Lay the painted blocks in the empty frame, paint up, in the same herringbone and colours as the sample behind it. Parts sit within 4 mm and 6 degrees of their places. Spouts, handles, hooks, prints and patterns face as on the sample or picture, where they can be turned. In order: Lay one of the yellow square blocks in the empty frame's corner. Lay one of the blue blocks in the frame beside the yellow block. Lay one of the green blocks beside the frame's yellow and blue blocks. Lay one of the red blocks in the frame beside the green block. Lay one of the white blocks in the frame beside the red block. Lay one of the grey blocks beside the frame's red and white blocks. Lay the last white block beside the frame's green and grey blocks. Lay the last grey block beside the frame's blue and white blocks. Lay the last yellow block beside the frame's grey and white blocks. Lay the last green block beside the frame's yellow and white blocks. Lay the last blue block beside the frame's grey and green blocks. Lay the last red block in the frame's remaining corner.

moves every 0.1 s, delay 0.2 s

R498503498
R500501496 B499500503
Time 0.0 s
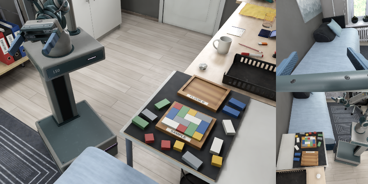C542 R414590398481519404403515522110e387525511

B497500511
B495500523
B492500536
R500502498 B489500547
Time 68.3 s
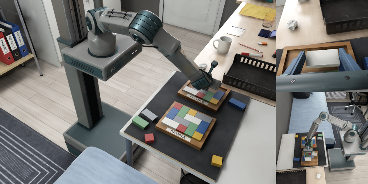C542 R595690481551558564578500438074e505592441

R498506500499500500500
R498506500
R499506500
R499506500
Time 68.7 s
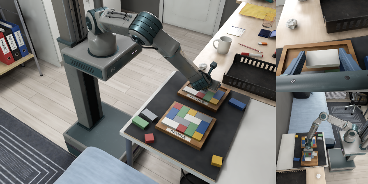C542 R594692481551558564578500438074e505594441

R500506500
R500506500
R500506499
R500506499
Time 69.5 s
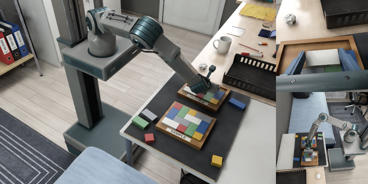C542 R594697481551558564578500438074e506598440

hold
hold
R500499499500501500510
R500499499500501500507
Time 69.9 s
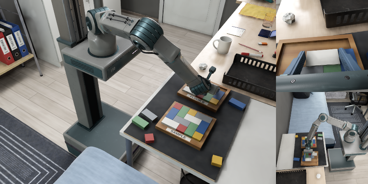C542 R594697480551558564579500438074e506598440

R500500500500500500500
hold
hold
hold
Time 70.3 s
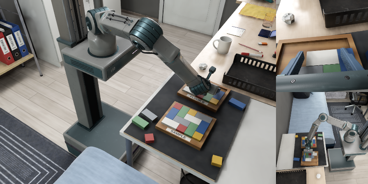C542 R594697480551558564578500438081e506598440

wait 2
R500491500
R498482499500500500506
R491476495
R481477489500501500500
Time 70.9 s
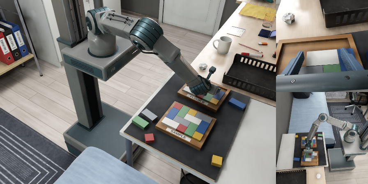C542 R594695480551558564578500438081e505595441

R469483481
R460489476500502501500
R456495474499502501500
R455498474499502500500e462490486
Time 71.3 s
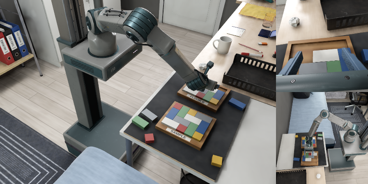C542 R585687475552558563577500437087e495586438

R455501474500502500500e461494486
R455501473500502501500
R455501473499502501500
R455501474499502501500
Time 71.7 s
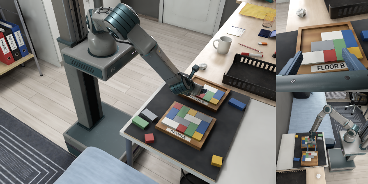C542 R566687465554559560575500434087e479582433

R455501474500502501500
R455501473500502501500
R456501473500502500500
R455501473499502500500
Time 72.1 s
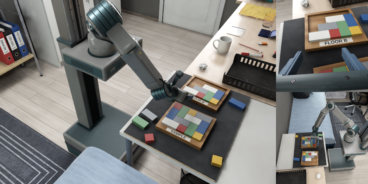C542 R547687455555560558573500431087e466578432

R455501474499502501500e468494500
R455501474499502501500
R456501474500502500500
R456502474500502500500
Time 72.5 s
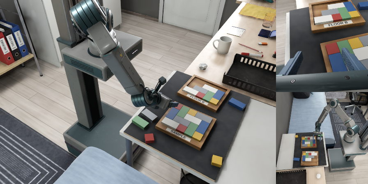C542 R528687445556561556571500429087e453576432

R460504477
R466507480500501501500
R479511489
R491514497
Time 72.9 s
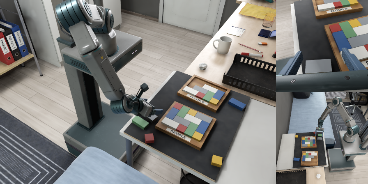C542 R511688435558561554569500428087e444577433

R499510501
hold
hold
hold
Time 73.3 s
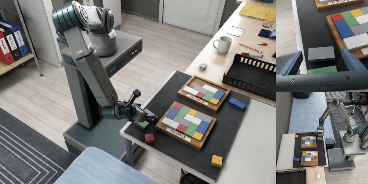C542 R507692434557561554569500427087e443580431

R504505507
R508511513
R509516515
R507517511
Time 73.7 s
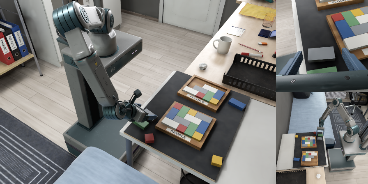C542 R508694436557561554569500427087e444581431

R504515507
R502512504
R501507501
R500503500
